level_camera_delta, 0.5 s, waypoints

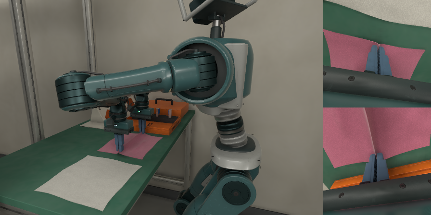R -96 364 981, 0 100 0, -93 0 36, 3. L -170 364 779, 1 100 0, -93 1 36, 2. Base. Camera 389, 0 24 97, 100 0 0

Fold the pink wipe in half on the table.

R502482500500500500503 L501483500500500500498 B500500500
